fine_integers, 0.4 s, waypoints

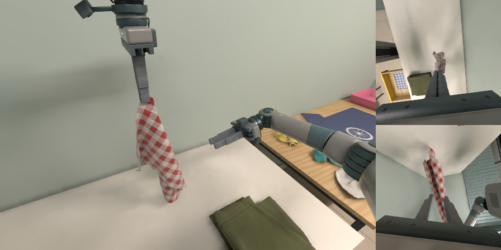R 633 -201 1113, -22 95 -23, -94 -14 32, 36. L 572 34 1357, 0 0 -100, 96 27 0, 2. Base. Head -9 34. Camera 144 -16 1549, 82 -13 -56, -16 -99 0
63287,-20078,111343,-13901,15460,14488,3617,57190,3374,135679,18891,25038,8,187,0,0,0,-1574,5936

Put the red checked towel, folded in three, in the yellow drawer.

62553,-19109,110002,-14121,10851,14136,3617,57158,3393,135713,18908,25030,6,4,-5,-8,2,-1569,5963
